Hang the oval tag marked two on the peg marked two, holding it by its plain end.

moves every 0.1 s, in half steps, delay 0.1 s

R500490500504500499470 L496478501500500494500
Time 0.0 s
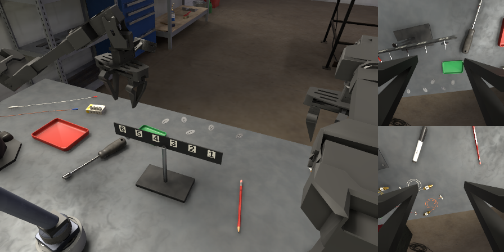C538 R578589353500600499413500550066 L459590390499600500413499550066

R487494504501500501500 L490476504
R468500510499498504500 L476478513
R438504523496496510500 L452466526
R407506540496494513500 L425454541
R386510553496494516500 L401456554
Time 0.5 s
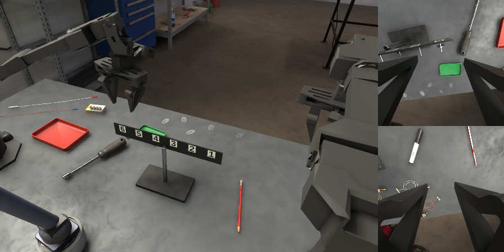C538 R574590354497600498413498549036 L456592392496600500413497550066

R372510559496494518500 L384460563
R367510560497492520500 L376460569
R365510560497492520500 L374460570
R365512560497492520500 L382462568
R365512560499492518500 L390466563
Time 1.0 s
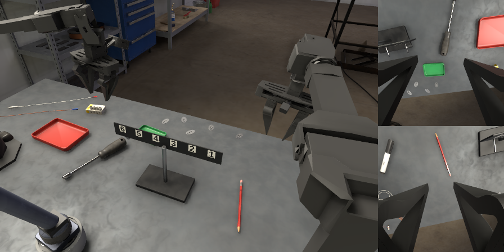C538 R550593365485599494412489547036 L436591403497600500413497550066

R365512560499492518500 L401470554
R365510560500492520500 L415474546
R363510559499492521500 L432476534
R363510559499492521500 L451478524
R363510559499492521500 L469478514
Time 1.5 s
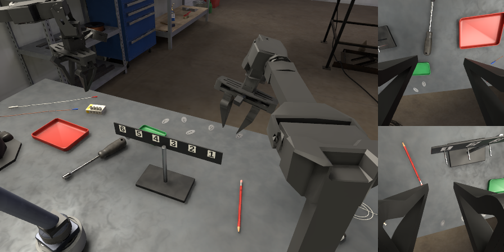C538 R525597375473596490412480544036 L420590412497600499413498550066

R363510559497492520500
R365510557497492520500 L489478503
R363510556497492520500
R364510552496492521500
R364508552496492521500
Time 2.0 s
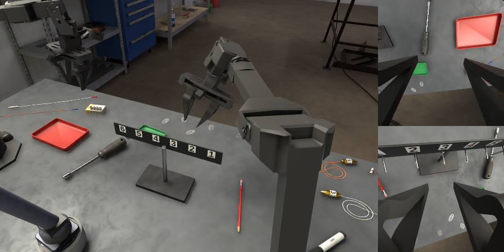C538 R500601386462591485414470541036 L418591414498600499413498550066

R369508550496492521500
R372506550497492520500
R391504542499494518500
R417500530500494514500
R446494517
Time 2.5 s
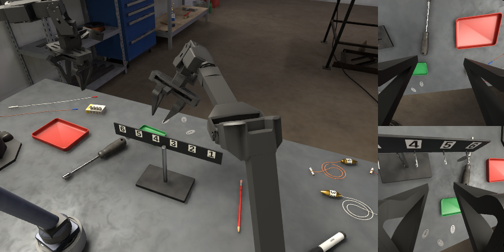C538 R478604395452585480416462539036 L418591414498600499413498550066

R468490510
hold
hold
hold
hold
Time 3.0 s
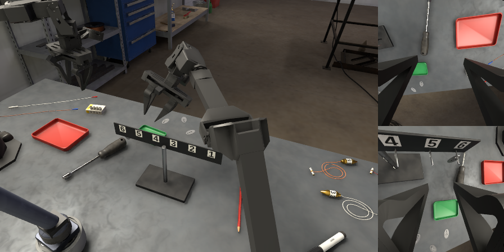C538 R473605397450584479417460538036 L418591414498600499413498550066

R483494500503498500500
R467504499506498497500
R441518495507496493500
R421530489508494489500
R412546481508492486500
R418552472508492486500
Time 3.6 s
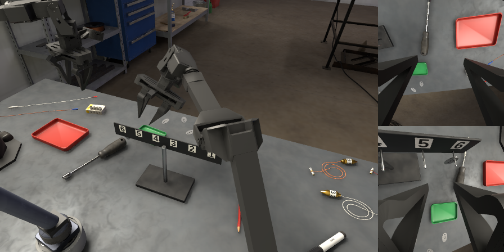C538 R467609396454586479415463537036 L418591414498600499413498550066

R435530472513492490500
R456504473514494494500
R474482480
R487464487513498501500
hold
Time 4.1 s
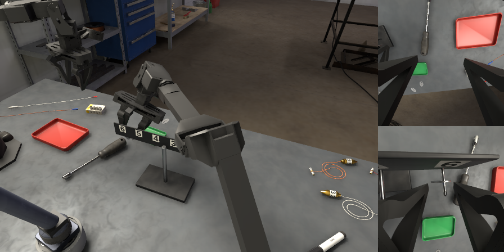C538 R456620392462590480410470532036 L418591414498600499413498549066

R494444497
hold
hold
R496446499511498506497
hold
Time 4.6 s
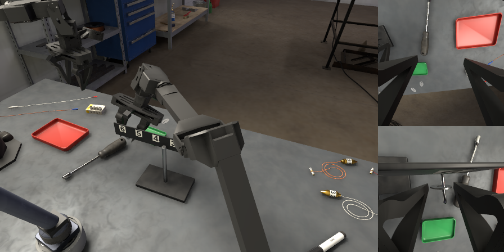C538 R455621391463591480410470532036 L418591414498600499413498549066

hold
R496444499511500506497
hold
R496444499511500506497
hold
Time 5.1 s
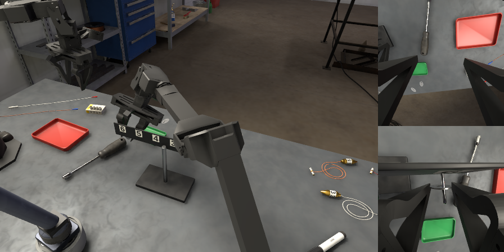C538 R455621391463591481410470531027 L418591414498600499413498549066

R496444499511500506497
hold
R496444499510500507497
hold
R497444497510500507497
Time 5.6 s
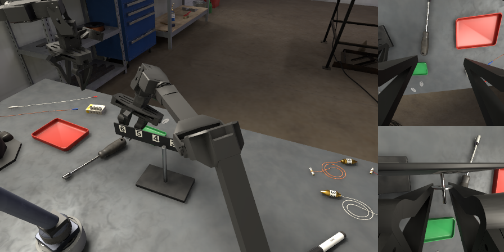C538 R455621391463591481410470531021 L418591414498600499413498549066

hold
R499444499511500506497
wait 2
R497446500
R499454504507500507500
R500462506
R500462508506502508500
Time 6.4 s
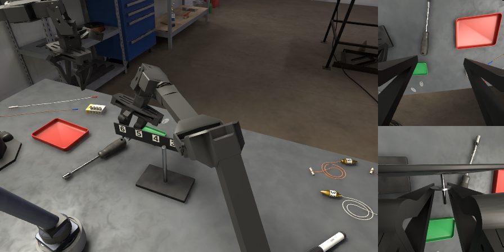C538 R455621391463591481410470531018 L418590414498600499413498549066

hold
hold
hold
hold
R500466511509502506491
R499466516511504506491
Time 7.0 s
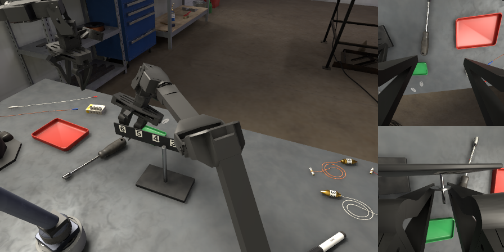C538 R455621391462590480410469532018 L418590414498600499413498549066

R502464524514506508491
R506462531514506511500
R509460531514506511500
R509460528513506513500
R504460524
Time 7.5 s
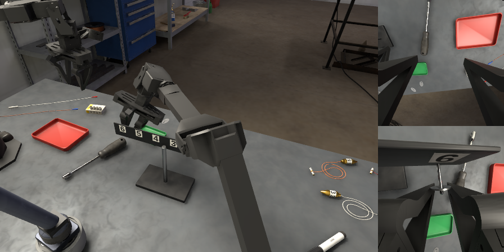C538 R455620394459590484412466533017 L418590414498600499413498549066

hold
hold
hold
R499466507509500506500
hold
hold
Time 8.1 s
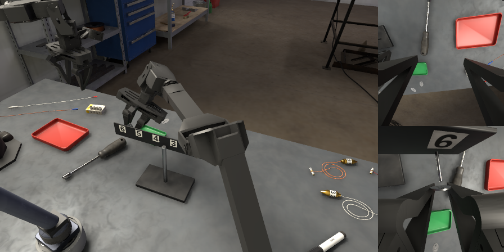C538 R456620396457589487414463534017 L418590414498600499413498549066

hold
R513476510504500501500
R530482513503500500500
R562468503504502499500
R590456488507504499500
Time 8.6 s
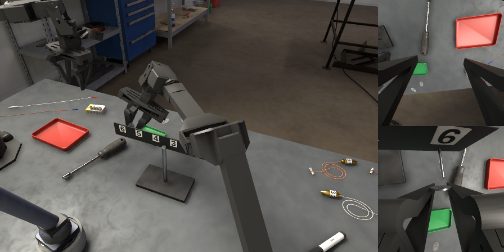C538 R458619397457589487413463533017 L418590414498600499413498549066

R612446470508504497500
R620430461513504499500
R624438454510504499500
R626452453508504497500
R626458453507504496500
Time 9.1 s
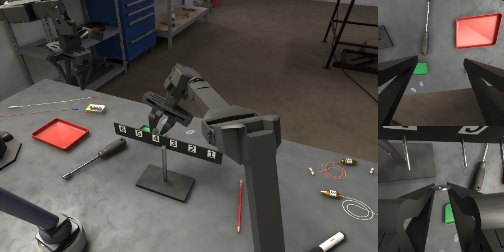C538 R478620391460591485412467535017 L418590414498600499413498549066

R626460453507504496500
R619462454507504496500
R607464454506504497500
R583468461
R558470467507504499500
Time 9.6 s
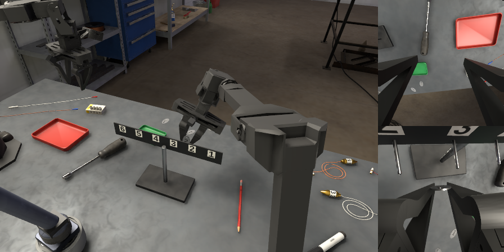C538 R500619382464592484412471537017 L418590414498600499413498549066

R532470476507502499500
R515470482507500499500
hold
R504468493
hold
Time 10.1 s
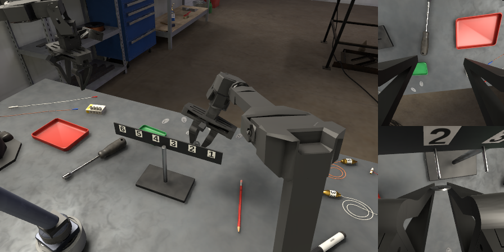C538 R506620378465592483412473538017 L418590414498600499413498549066

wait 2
R499474499506498500500
R494480497504498496500 L494478500
R494482497
R492482497504498496500
hold
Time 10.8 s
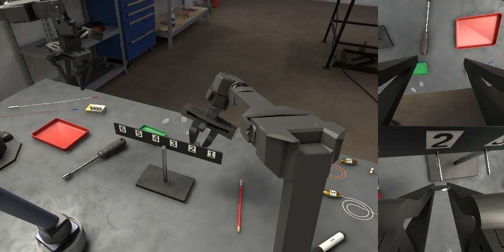C538 R506620377467593482411475538017 L418590414498600499413498549066

hold
hold
hold
R497480497504498499500
R497482494501498496500
R497482492501496496500
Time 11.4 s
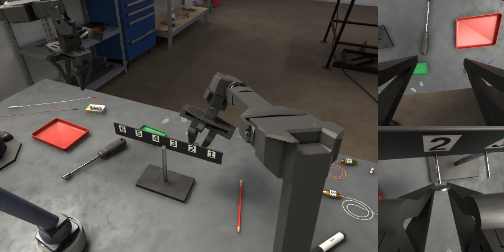C538 R505620377468593482410476538017 L418590414498600499413498549066

R494482492501496496500
hold
hold
R497480500
hold
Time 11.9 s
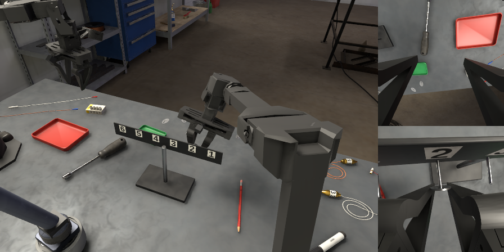C538 R505620375471593480409480536017 L418590414498600499413498549066

hold
R499482496503498497500
R497484492501496493500
R496484484500494489500
R494484483499494487500
R493484484500494489500
R494484489501496493500
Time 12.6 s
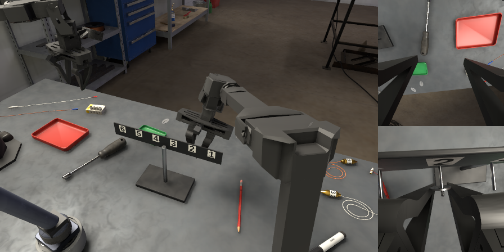C538 R505621373476594477407485535017 L418590414498600499413498549066

hold
R497482497504498499500
hold
hold
R499482499503500500515
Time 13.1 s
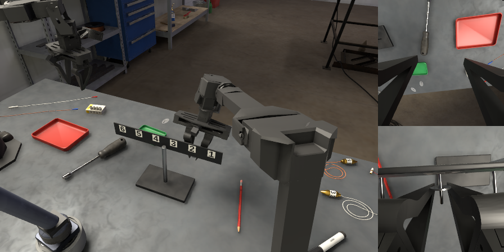C538 R505621372480595475406489533017 L418590414498600499413498549066

hold
hold
hold
R500480506
R504478516
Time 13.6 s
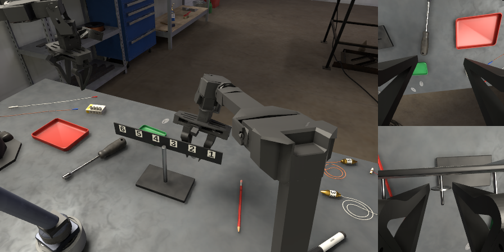C538 R505621371480595475406490533032 L418590414498600499413498549066

R511462528504502501534
R520442542
R527420549
R529402551
R530388549
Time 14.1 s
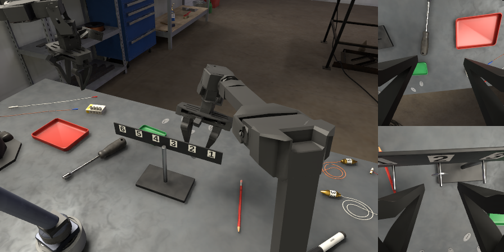C538 R507615376480595475406489534052 L418590414498600499413498549066

R529382548
R526388539
R521406532501500501500
R514432523
R509458514
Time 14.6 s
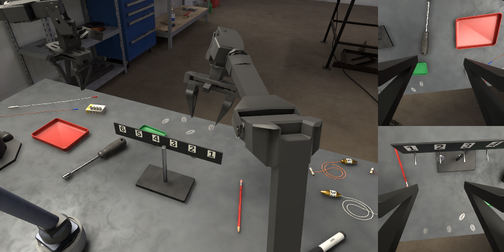C538 R512596384480595475407489534066 L418590414498600499413498549066

hold
R503484503
hold
hold
hold
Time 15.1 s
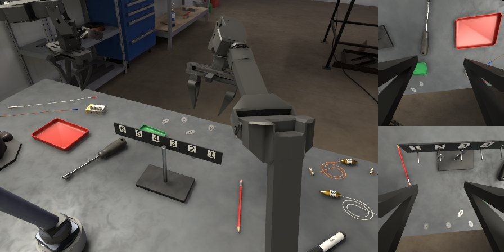C538 R512592385480595475406489533066 L418590414498600499413498549066

hold
hold
hold
hold
hold
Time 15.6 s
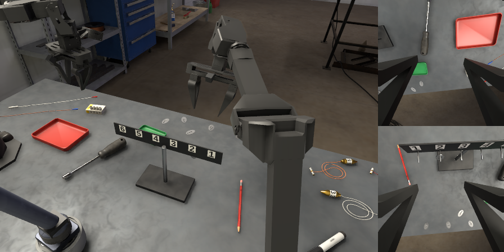C538 R513592385480595475406489533066 L418590414498600499413498549066

hold
hold
hold
hold
hold
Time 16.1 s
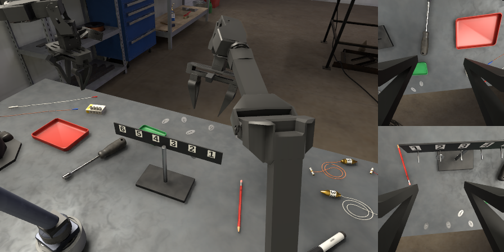C538 R513592385480595475406489533066 L418590414498600499413498549066

done
